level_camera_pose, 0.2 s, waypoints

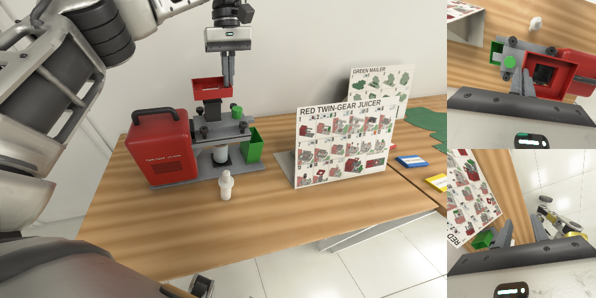R 390 156 149, -1 100 0, 12 0 -99, 38. L 14 166 439, 5 98 -21, -98 0 -21, 2. Base. Head 18 45. Camera 514, 0 71 71, 100 0 0
R598539287499600500512500401038 L504541360505598479402500479002 B500500500 E500500

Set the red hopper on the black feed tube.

R598539287500600500514500401038 L504545360505598479402500479000 B499500500
